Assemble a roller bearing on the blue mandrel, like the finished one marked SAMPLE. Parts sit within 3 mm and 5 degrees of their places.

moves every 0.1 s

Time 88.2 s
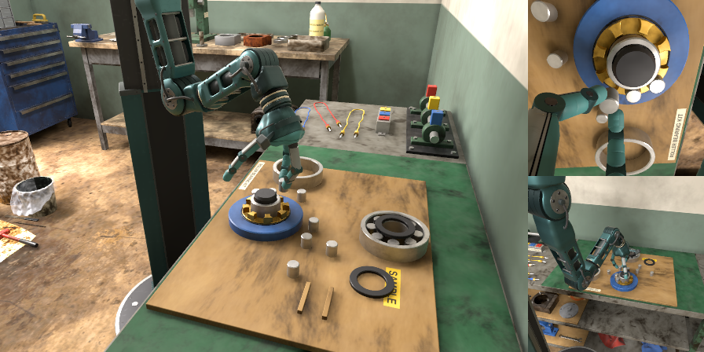C528 R509602440500600500439500580084t500480653i597556636m484509653e451570493

R500511500
R500514500
R500514500
R500513500
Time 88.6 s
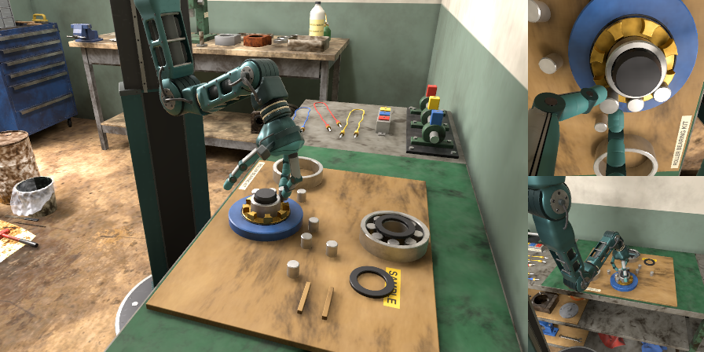C528 R509608440500600500440500580084t500480653i597556636m484509653e450570494

R500510500
R500507500
hold
hold
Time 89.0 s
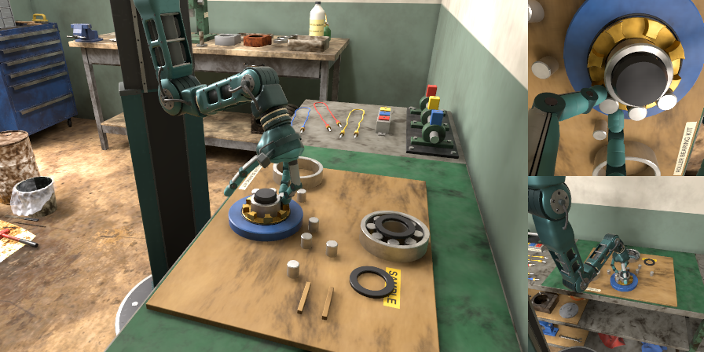C528 R509611440500600500440500580084t500480653i597556636m484509653e449570494

hold
Rt500493500m494503500
Rt500490500m493504500
Rt500489499m494504499
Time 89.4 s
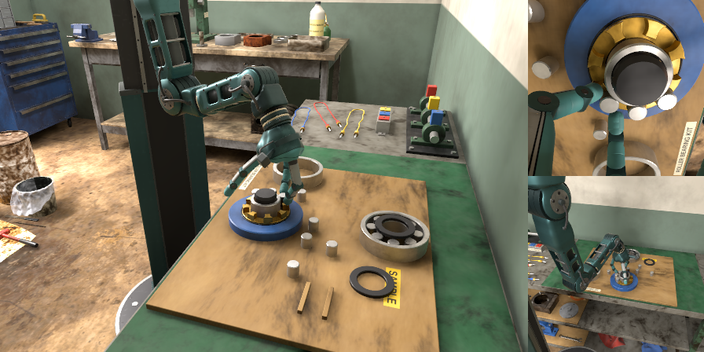C528 R509611440500600500440500580092t500473653i597556636m479512652e449570494

R500500500t500497500m496502500
Rt500504500m501500500
Rt500506501
Rt500505500
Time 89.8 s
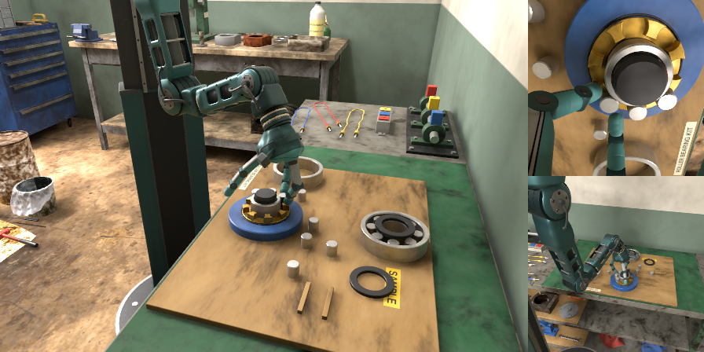C528 R509611440500600500440500580092t500475653i597556636m479512652e449570494

hold
hold
R500491500
R501483498500501500500
R506481491500503500500
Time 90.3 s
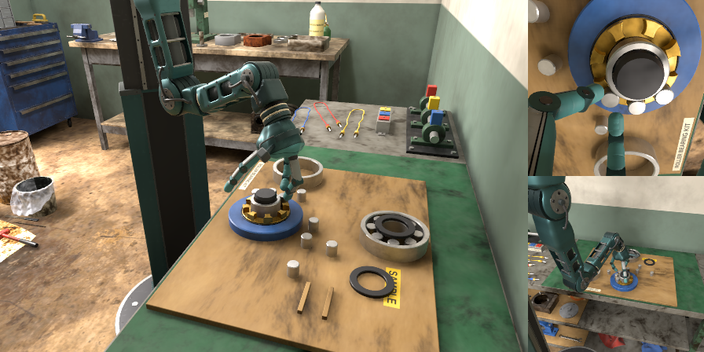C528 R510607440500600500440500580090t500476652i597556636m479512652e450570493

R511484482500506501500
R519491469500511501500
R525499460500514500500
R529506455500515500500
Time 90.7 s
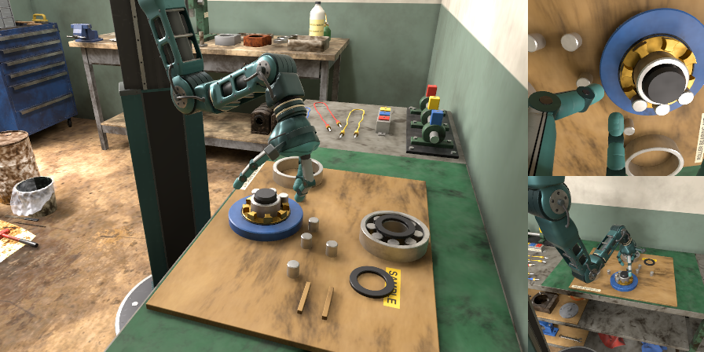C528 R517603428500600500452500588090t500476652i597556636m479512652e461566484

R529511455500515500500
R525513459499514500500
R522513464499512499500
R516511474499508499500
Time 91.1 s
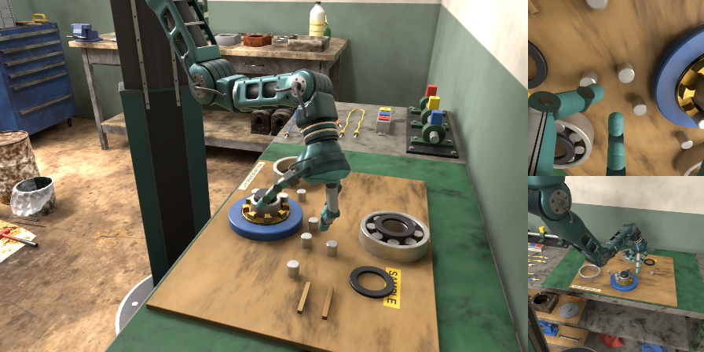C528 R528609410499600501471499596090t500476652i597556636m479512652e474555470

R510508484499505500500
R505505493499503500500
hold
hold
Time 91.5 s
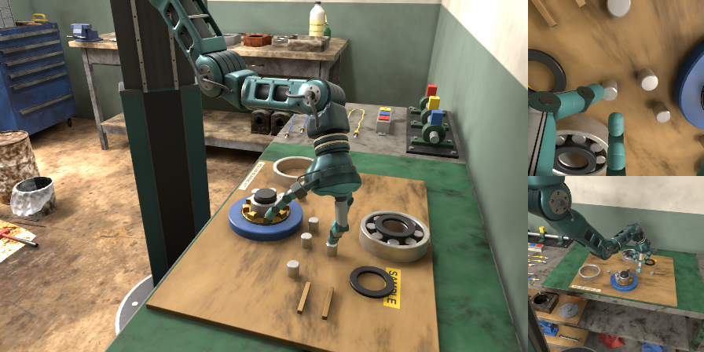C528 R531611405499600500476500597090t500476652i597556635m479512652e478551467

hold
R500505500
R500510499
R500513499
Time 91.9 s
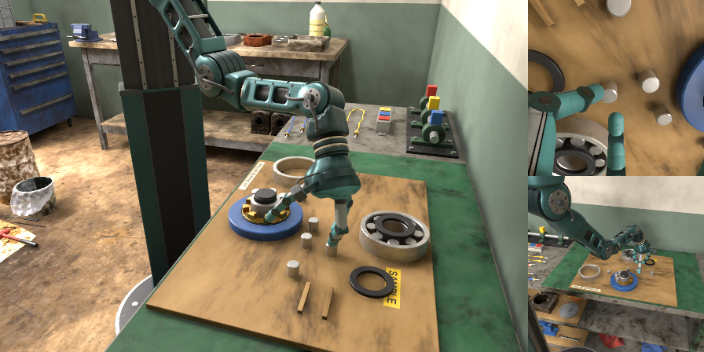C528 R531613405499600500476500597090t500476652i597556636m479512652e478551467

R499513500
R499511500
R500507500
R500503500
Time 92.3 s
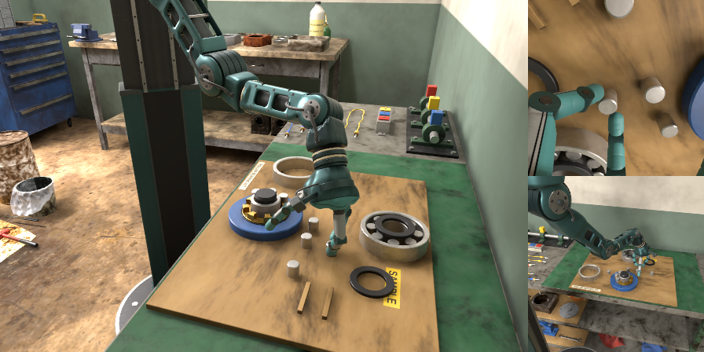C528 R531618405499600500476500597090t500476652i597556635m479512652e478551466

hold
hold
hold
Rt500504500m505497500
hold
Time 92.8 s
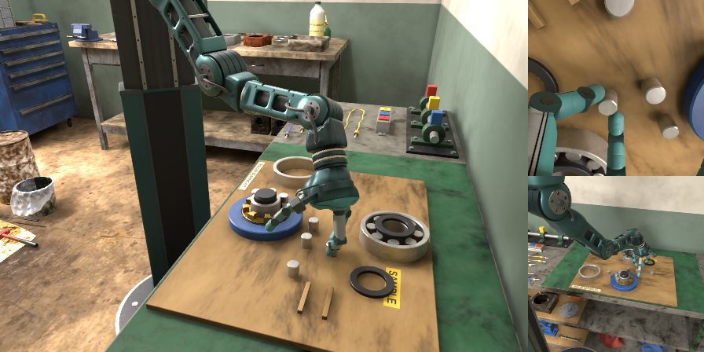C528 R531618405500600500476500597087t500478652i597556635m481511652e478551466

hold
Rt500502500m504498500
Rt500503500m506497500
Rt500504499m507496499
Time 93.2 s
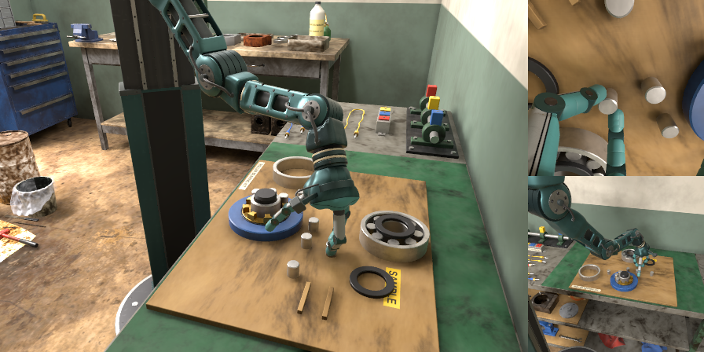C528 R531618405500600500476500597085t500479653i597556636m483510654e478551466

Rt500505499m508495498
Rt500506498m509495497
Rt500507497m509495495
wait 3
R499493501
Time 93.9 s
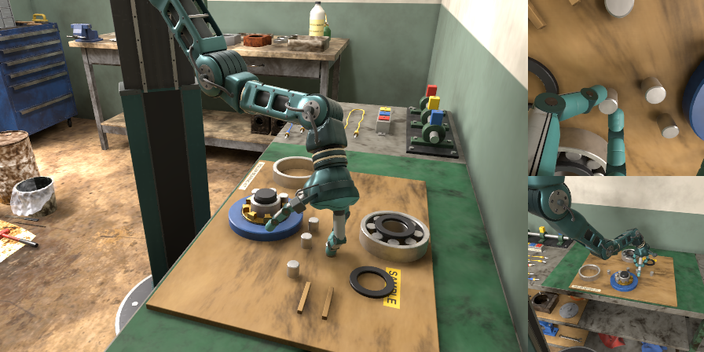C528 R530618405499600500476500597084t500480653i597556636m484509653e478551466

R498485503500501500500
R494477509500503499500
R488473516500506500500
R482473523500508500500
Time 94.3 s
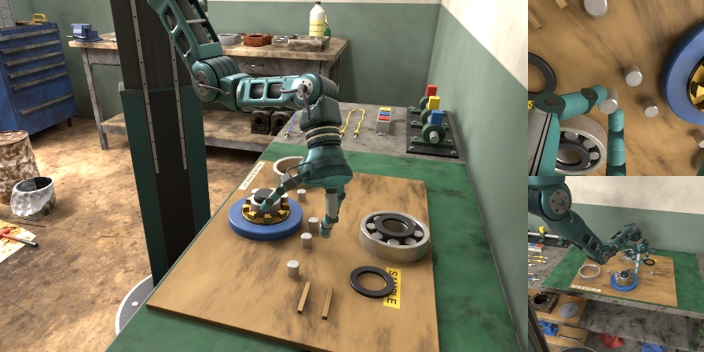C528 R527607410500600500482501598084t500480653i597556635m484509653e475555470

R479476528500510500500
R475484534501512501500
R473490536501513501500
R475496534500512500500
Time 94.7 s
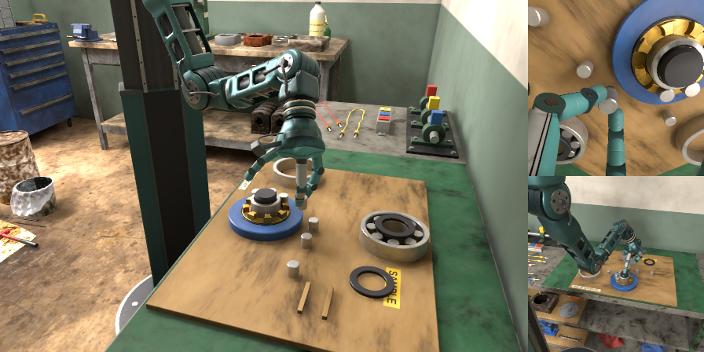C528 R516601425501600500500500600084t500480653i597556635m484509653e467563480

R478499528500511500500
R484501521501508501500
R490501513501505501500
R495501506
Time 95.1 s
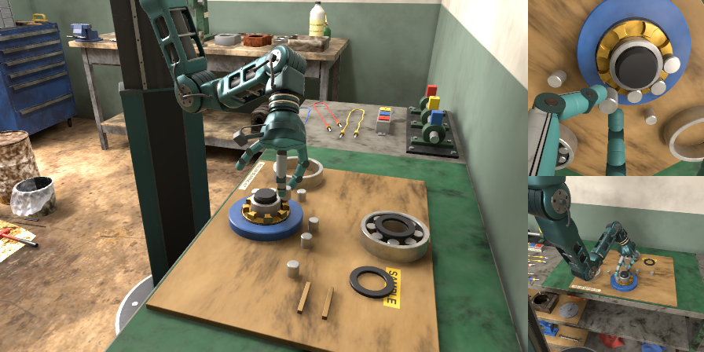C528 R510602433500600500510500599084t500480653i597556635m484509653e462566486

R499501502
hold
hold
R500503500
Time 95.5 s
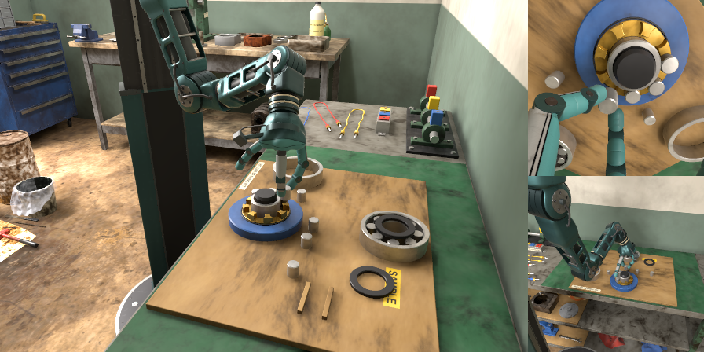C528 R510602433500600500510500600084t500480653i597556635m484509653e461566487

R500507501
R500511501
R499514500
R499514500
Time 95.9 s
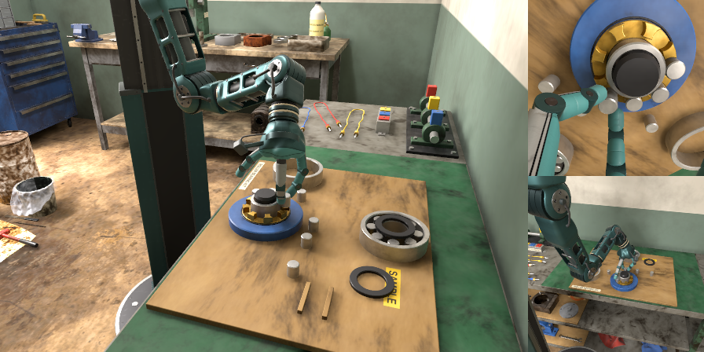C528 R510607433500600500510500600084t500480653i597556635m484509653e460567487

R500513500
R501509500
R500507500
hold
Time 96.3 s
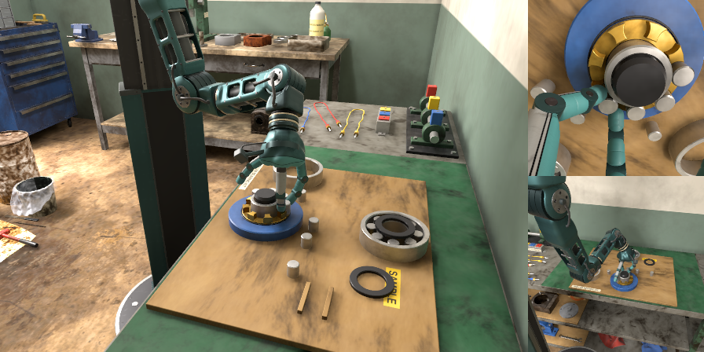C528 R510611433500600500510500600084t500480653i597556635m484509653e460567488

hold
hold
Rt500493500m494503500
Rt500490500m493504500
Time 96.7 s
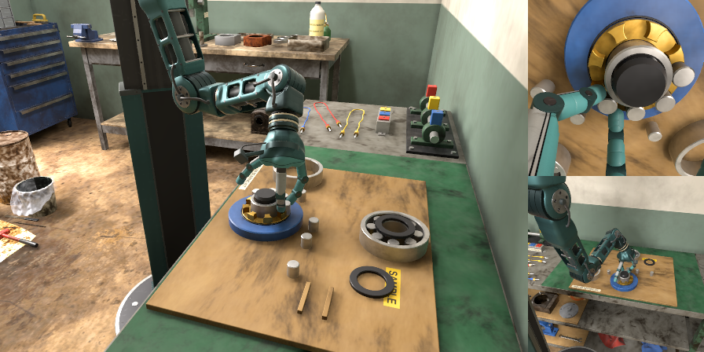C528 R510611433500600500510500600087t500477653i597556635m482510653e459567488

Rt500489499m493504499
Rt500497500m496502500
Rt500504500m501500500
Rt500506500
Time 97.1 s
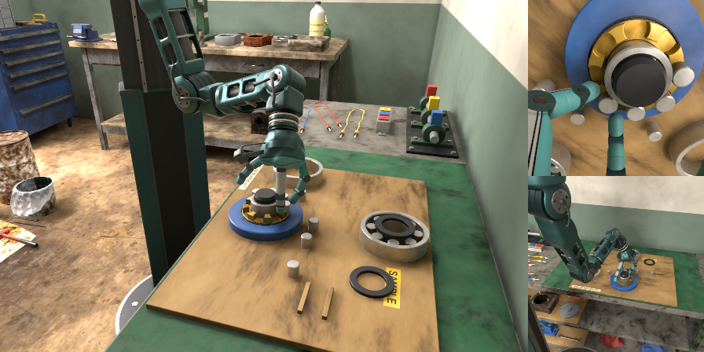C528 R510611433500600500510500600093t500473653i597556635m478513653e459567488

Rt500505500
hold
hold
hold
R500493500
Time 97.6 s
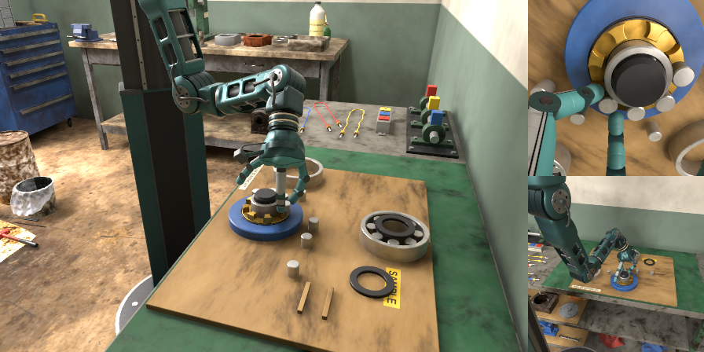C528 R510611433500600500510500600090t500476653i597556635m479512653e459567488

R500486500500501500500
R503485499500503500500
R507488497500505500500
R512494495500509500500
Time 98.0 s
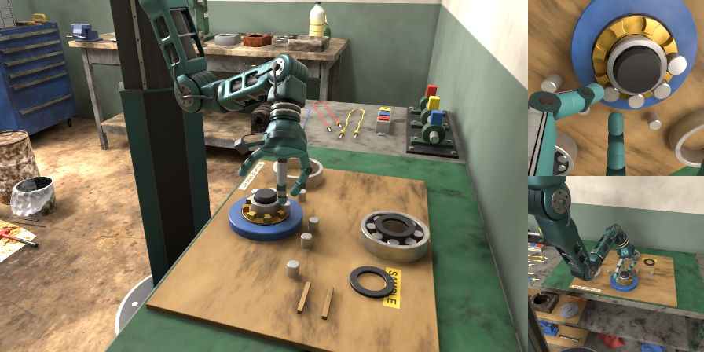C528 R511605433500600500514500599090t500476653i597556635m479512653e462566486

R517500494500513500500
R520506493500515500500
R521509492500516500500
R519510492500515500500
